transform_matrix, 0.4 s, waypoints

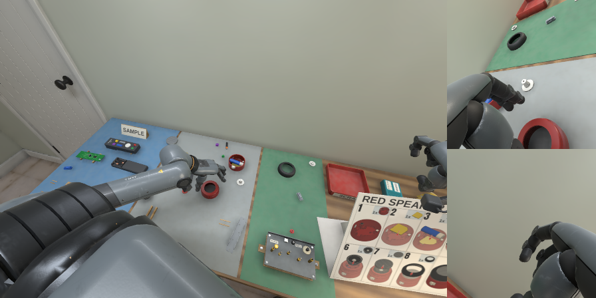R 591 -180 1164, 49 0 -87, 82 34 46, 26, tips 17 17 108, 27 75 109, 6 44 74, -13 40 67. L 404 310 885, 1 -1 -100, -89 46 -1, 93, tips 17 8 123, 28 -100 125, 6 -102 125, -13 -40 67. Base. Camera 114 46 1515, 55 38 -74, 57 -82 0
right matrix: -0.301 0.817 0.492 0.591 0.939 0.344 0.004 -0.180 -0.166 0.464 -0.870 1.164; gripper: 0.026; thumb: 0.017 0.017 0.108; index: 0.027 0.075 0.109; middle: 0.006 0.044 0.074; ring: -0.013 0.040 0.067
left matrix: -0.456 -0.890 0.009 0.404 -0.890 0.456 -0.005 0.310 0.001 -0.010 -1.000 0.885; gripper: 0.093; thumb: 0.017 0.008 0.123; index: 0.028 -0.100 0.125; middle: 0.006 -0.102 0.125; ring: -0.013 -0.040 0.067
base: 0.000 0.000 0.000

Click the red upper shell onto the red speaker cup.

right matrix: -0.301 0.817 0.492 0.591 0.939 0.344 0.004 -0.180 -0.166 0.463 -0.871 1.164; index: 0.026 0.075 0.109; middle: 0.006 0.044 0.075; ring: -0.013 0.040 0.066
left matrix: -0.506 -0.863 0.003 0.398 -0.863 0.506 -0.006 0.311 0.004 -0.006 -1.000 0.875; thumb: 0.016 0.008 0.123; index: 0.028 -0.103 0.124
